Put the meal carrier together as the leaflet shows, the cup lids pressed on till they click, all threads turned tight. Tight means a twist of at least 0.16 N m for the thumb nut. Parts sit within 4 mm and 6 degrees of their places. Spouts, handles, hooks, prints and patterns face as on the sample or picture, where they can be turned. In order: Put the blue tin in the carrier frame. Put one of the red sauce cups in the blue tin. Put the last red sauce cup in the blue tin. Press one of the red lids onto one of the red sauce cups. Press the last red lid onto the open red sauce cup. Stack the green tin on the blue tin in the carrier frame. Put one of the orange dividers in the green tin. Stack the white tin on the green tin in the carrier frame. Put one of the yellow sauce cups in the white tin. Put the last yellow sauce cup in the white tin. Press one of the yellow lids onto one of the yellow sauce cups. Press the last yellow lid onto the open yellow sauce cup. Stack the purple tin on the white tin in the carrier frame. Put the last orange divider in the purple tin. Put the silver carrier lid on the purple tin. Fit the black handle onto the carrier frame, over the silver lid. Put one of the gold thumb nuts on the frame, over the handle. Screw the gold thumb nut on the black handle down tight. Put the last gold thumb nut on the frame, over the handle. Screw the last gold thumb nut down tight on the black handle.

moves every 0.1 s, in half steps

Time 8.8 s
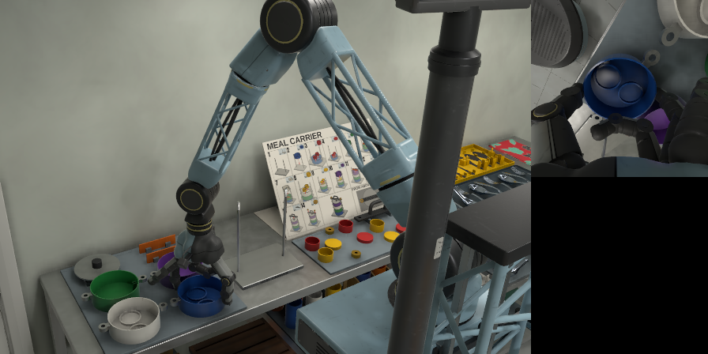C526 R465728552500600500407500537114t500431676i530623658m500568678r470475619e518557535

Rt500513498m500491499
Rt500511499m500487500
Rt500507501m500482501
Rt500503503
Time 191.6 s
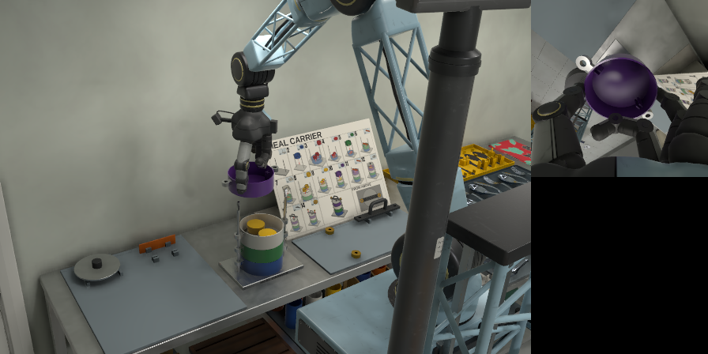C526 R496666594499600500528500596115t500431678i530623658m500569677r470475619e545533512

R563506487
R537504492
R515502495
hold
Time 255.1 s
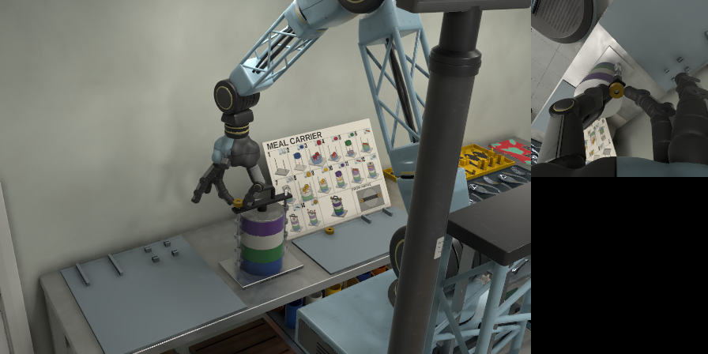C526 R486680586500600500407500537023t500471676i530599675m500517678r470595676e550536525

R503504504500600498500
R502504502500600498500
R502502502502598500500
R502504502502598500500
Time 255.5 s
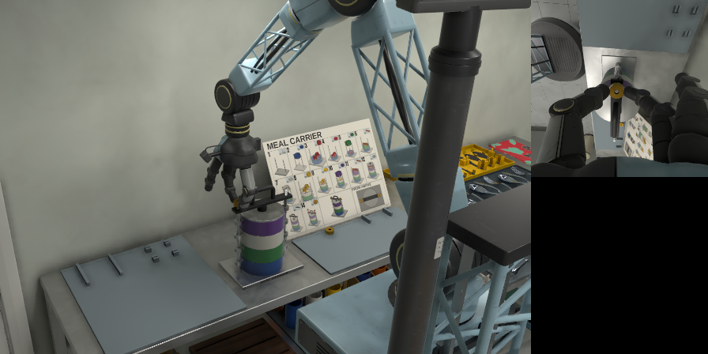C526 R486680586500600500452500588022t500471676i530599675m500517678r470595676e545536521

R504504499500598500500
R504504499500600500500
R504502499500600498500
R502502498500594498500
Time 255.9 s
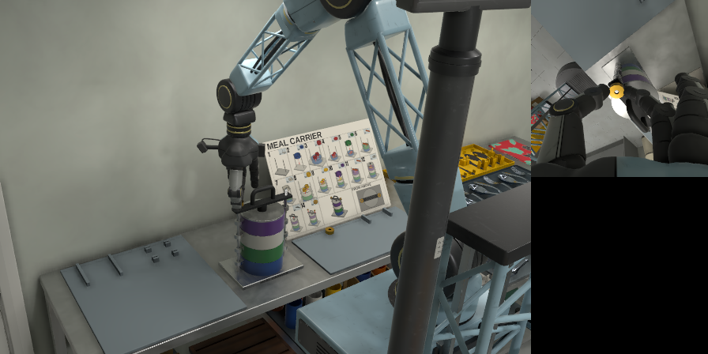C526 R487680586500600500518500598023t500471676i530599675m500517678r470595676e542536517

R502504500500562500500
R500504498500526500500
hold
hold
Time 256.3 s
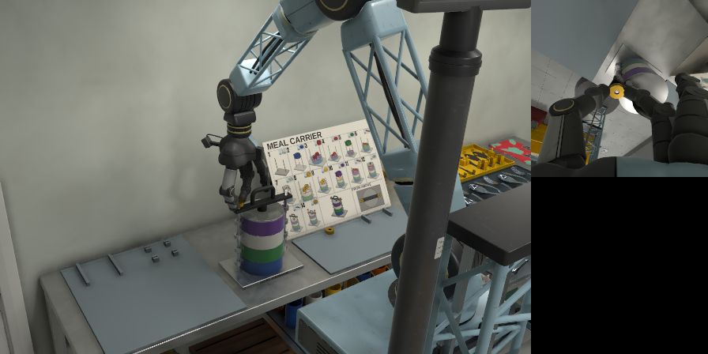C526 R487680586500600500544500590022t500471676i530599675m500517678r470595676e540536516

R500502500
R500500500
hold
hold
hold
R500500500
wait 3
R500502500500498500500t500506498i500499500m500490496
R498504498500496500500t500502500m500497499
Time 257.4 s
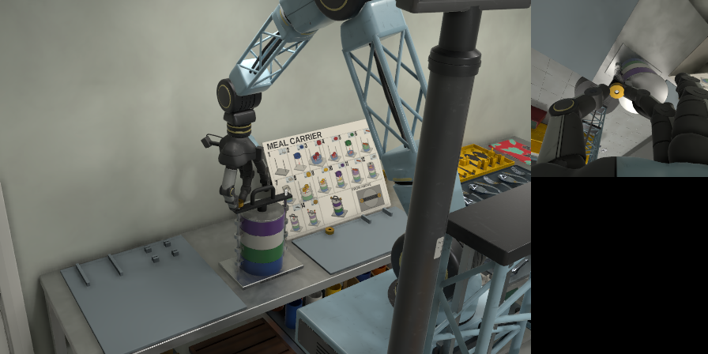C526 R487680586500600500543500590023t500471676i530599675m500517678r470595676e540536516

R498502498500494500500t500499500i500501500m500501500
R500498500500490500500i500501500
R500488500500476500500t500499500
R498478500500462500500t500499500m500501500
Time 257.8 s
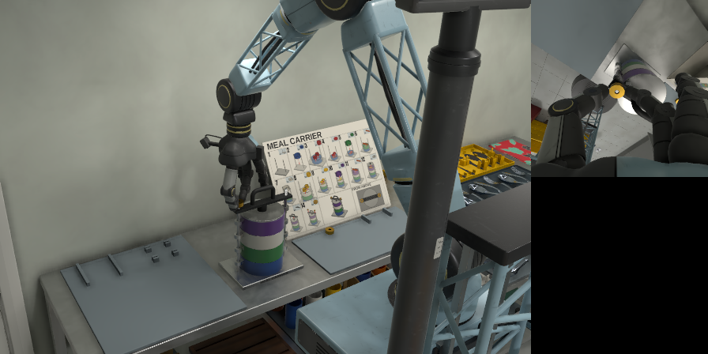C526 R487679586500600500535500594026t500470676i530600675m500519678r470595676e541536516

R498472500500450500500t500496500m500503500
R498474500498448500500t500497500i500506497m500505500r500507497
R498484500498464500500i500513492m500507500r500516491
Rt500501500i500517488r500517490
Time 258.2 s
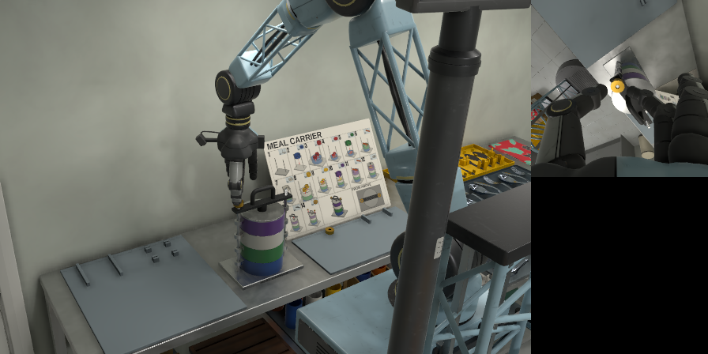C526 R487674586500600500504500600034t500467676i530605672m500524678r470602673e544534516

R500500500t500502500i500515489r500516490
Rt500503500i500512491m500502500r500513491
Ri500508493r500511492
R500500500500480502500t500503500i500505496m500496500r500508493
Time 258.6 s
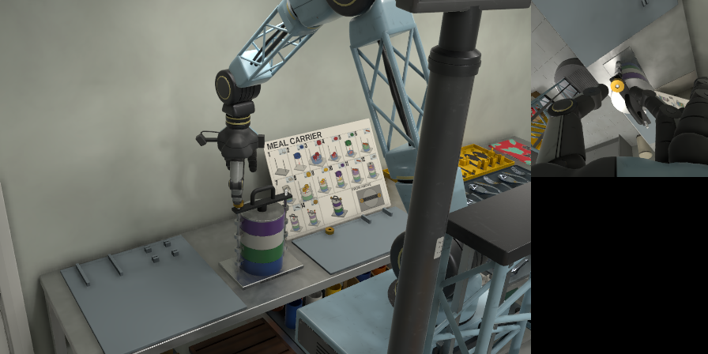C526 R487674586500600500503500600035t500469676i530622660m500527678r470620661e544534516

R498500498500444502500t500505500m500495500
R498500498500416500500t500505500m500495500r500502498
R498502498500406500500t500505500m500495500
R498502498500406500500t500505500m500495500
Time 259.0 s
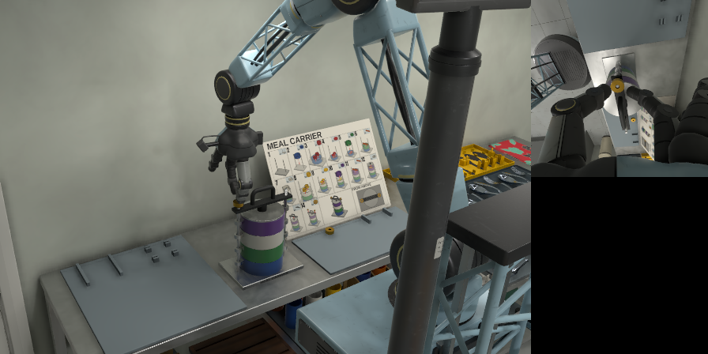C526 R486674586500600500456500590024t500474676i530625657m500522678r470625657e547534518

R500500498498406500500t500505500m500495500
R500498498498406500500t500505500m500495500
R498500498498406502500t500505500m500495500
R500500498500406502500t500505500m500495500
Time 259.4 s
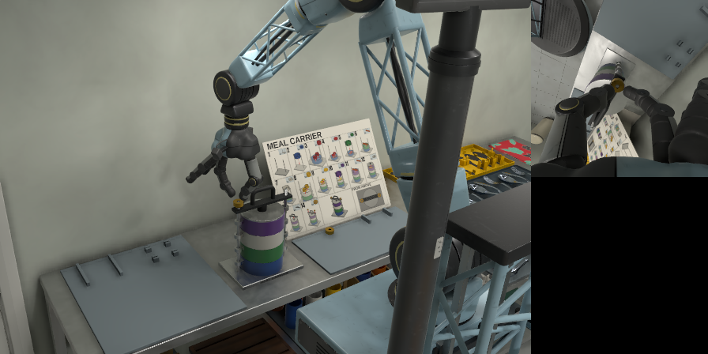C526 R486675586500600500410500544013t500480676i530625657m500516678r470625657e550535521

R502500498500406502500t500505500m500495500
R502500498500404500500t500505500m500495500
R500500498500402500500t500505500m500495500
R500500498500402500500t500505500m500495500
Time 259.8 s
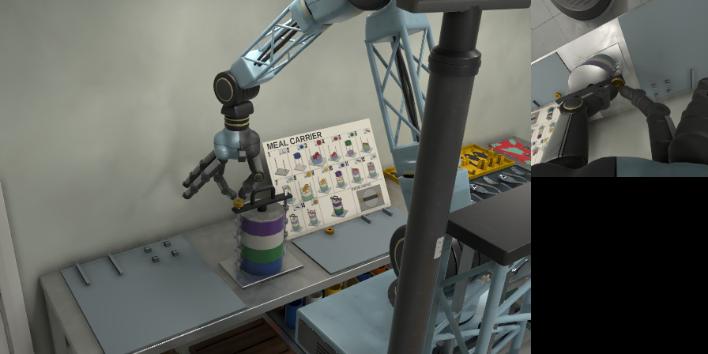C526 R486675585500600500402500478001t500486676i530625657m500510678r470625657e554535524

R502498498498402500500t500505500
R504500497498402500500t500501500m500497499
R502500500500402502500t500503498i500498501m500494497r500497503
R502500498500404502500t500503498i500496504m500493497r500493506
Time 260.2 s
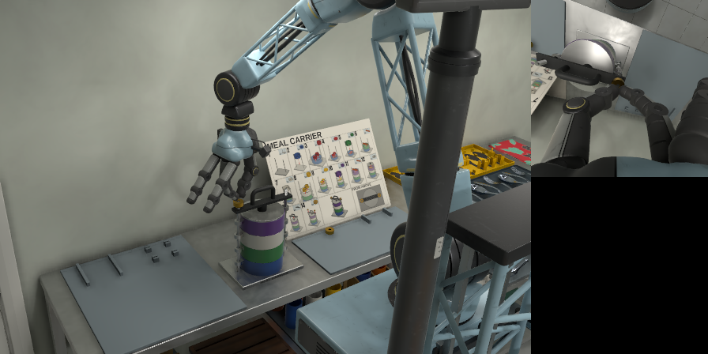C526 R486675585500600500438500421000t500488676i530624658m500508678r470624657e558535528

R502500500500404500500i500493506m500494498r500493506
R502500500498410500500i500492506r500494505
R502500500498444500500i500494504r500495504
R502500500500478500500i500495503r500496503
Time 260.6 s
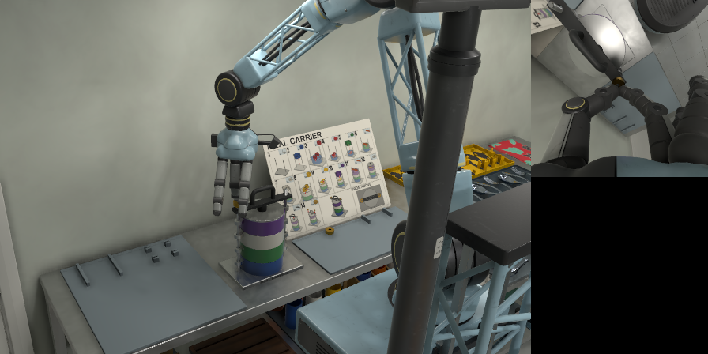C526 R487674585500600500491500400000t500488676i530615665m500507678r470616664e562536531

R500500498t500503499i500496503m500495498
Rr500498501
Rr500498501
R502506500500504500500m500496498r500498501
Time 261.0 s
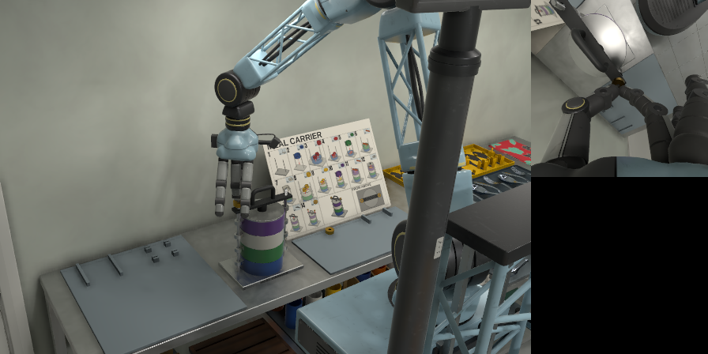C526 R487675585500600500493500400000t500488676i530611667m500507678r470613666e562536531

R502518498500510500500i500499501r500498501
R499522496500534500500t500502499
R498514498500566500500r500499501
R498512498500590500500t500506498m500490496
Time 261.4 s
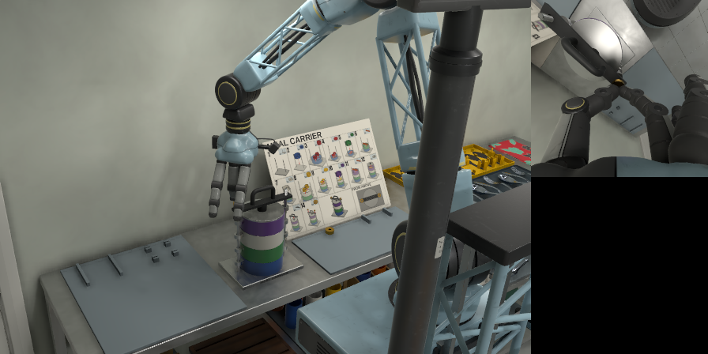C526 R486676584500600500470500405000t500488675i530611668m500507678r470611667e560536531

R496512499500598500500t500509496i500497502m500485493r500495503
R498510498498600500500i500495503r500492505
R498510500498600500500t500509497i500494504r500492505
R498510500498600500500t500510497i500494504r500492505
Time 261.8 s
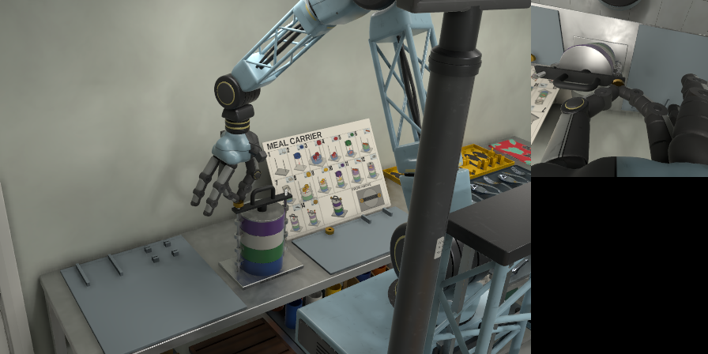C526 R486676585500600501417500445000t500488675i530606671m500506677r470604672e556535527

R498510500498600500500i500494503r500494503
R496510501498600500500i500497502
R496510501500598500500i500498501r500497501
R496510501500598500500i500498501r500497501
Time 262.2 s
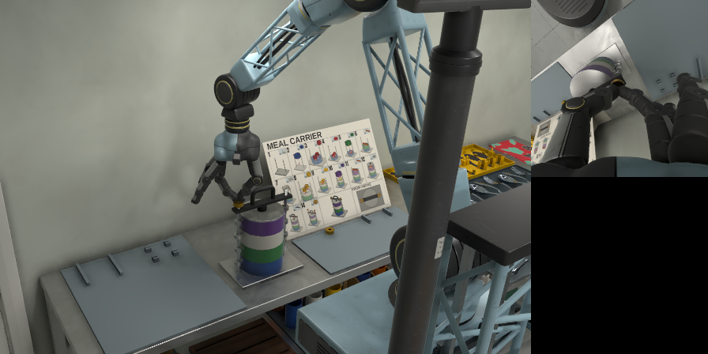C526 R486676585500600500400500510000t500488675i530602674m500506678r470598675e551535523

R498510500500600500500i500499500r500497501
R498510502500600500500i500499500
R498510502500600500500i500498501
R498510502500598500500i500497501
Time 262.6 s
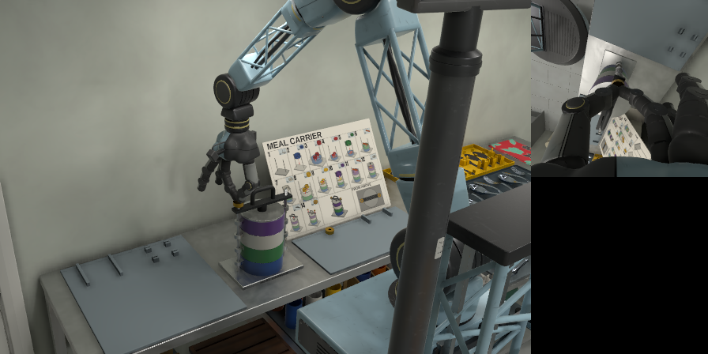C526 R486676586501600500429501570000t500489675i530599674m500506678r470595676e547535520

R500510502500600502500i500497501
R500510502502600502500i500497501
R500510502502600500500i500498501
R500510502502598500500
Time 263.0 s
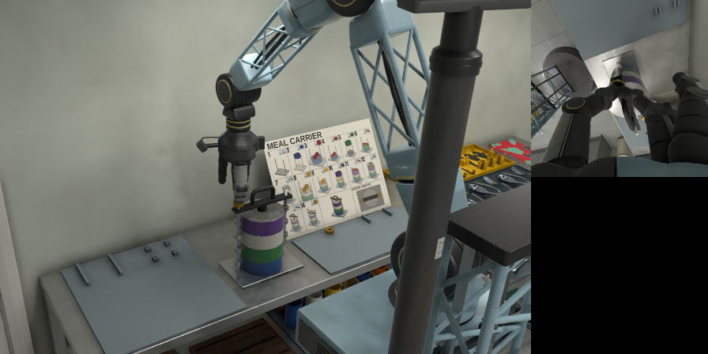C526 R487676586500600499489500599000t500489675i530596676m500506678r470595676e543535517

R500504502502584500500
R500494502502554500500i500499500
R498488502500510500500m500485493
R498488500500456500500
